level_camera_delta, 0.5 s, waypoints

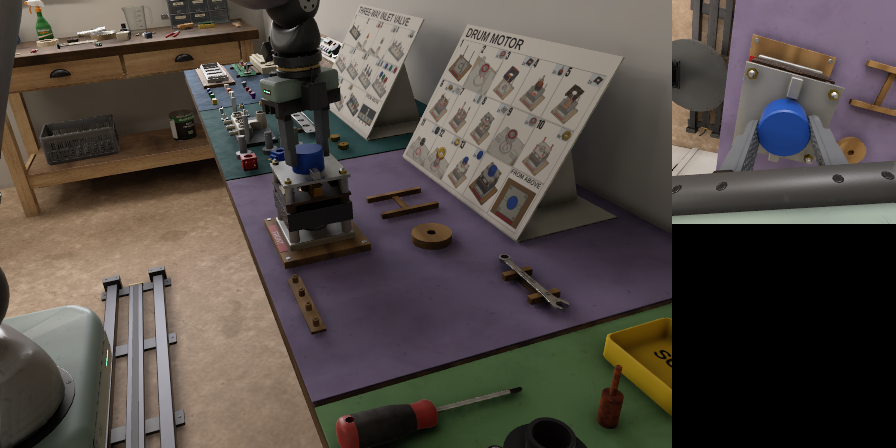R -65 293 810, 0 100 0, 79 0 61, 50. Camera 442, -3 46 89, 100 7 0

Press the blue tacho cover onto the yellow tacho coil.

R500497500500500500490
